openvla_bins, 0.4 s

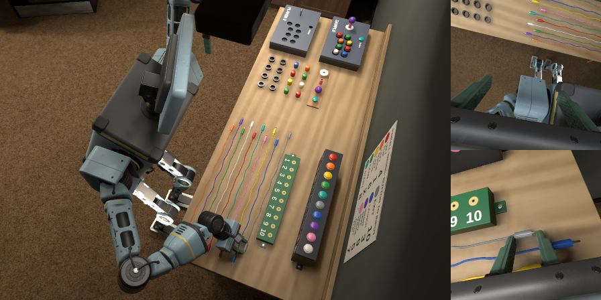R 64 373 1374, 56 57 60, -36 82 -45, 35. L -38 -397 1264, 1 49 87, -36 81 -46, 110. Base. Camera 1396, -1 -49 -87

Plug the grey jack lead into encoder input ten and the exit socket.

125 115 108 128 128 128 82 128 128 128 128 128 128 255 128 128 128
